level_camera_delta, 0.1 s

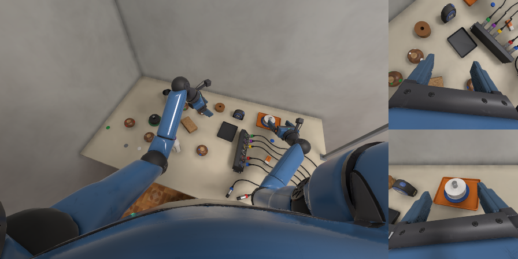R 493 719 483, 3 46 89, 100 0 -3, 94. L 69 600 496, 55 82 16, 28 0 -96, 75. Base. Camera 831, 0 85 52, 100 0 0

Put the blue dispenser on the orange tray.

done
